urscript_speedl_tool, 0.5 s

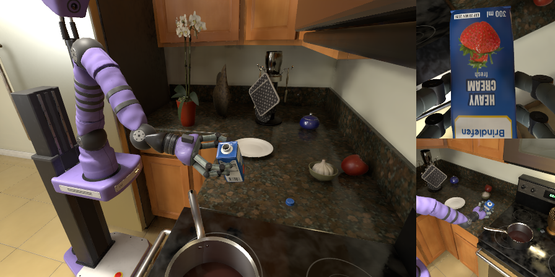R 46 307 514, 96 22 -19, 26 -41 87, 50, tips 18 -34 146, 18 32 147, -18 33 147, -18 -32 146. Camera 499, -1 43 90, 100 3 0

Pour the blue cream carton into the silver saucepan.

speedl(in_tool([-0.106, -0.193, 0.037, 0.26, -0.18, 0.40]), a=5)
rq_move(184)
set_thumb([0.000, 0.000, 0.000])
set_index([0.000, 0.000, 0.000])
set_middle([0.000, 0.000, 0.000])
set_ring([0.000, 0.000, 0.000])
